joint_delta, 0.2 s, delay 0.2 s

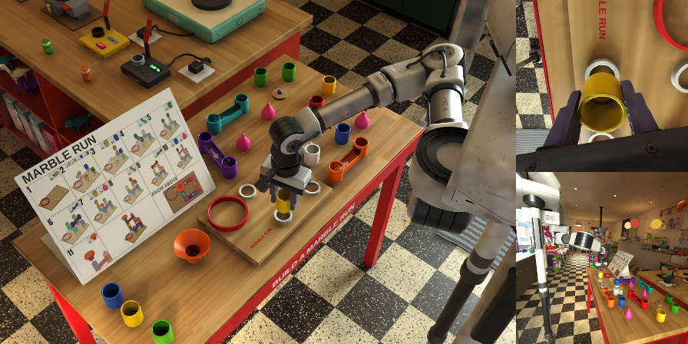R joints 81 92 -108 130 -100 75 -40, 581 -105 86, 0 0 -100, 100 0 0, 41. Torso joints 665. Base. Camera 239 679 1145, 31 -59 -74, -89 -46 0

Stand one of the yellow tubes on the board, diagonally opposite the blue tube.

R493487478492477490505490 B500500500
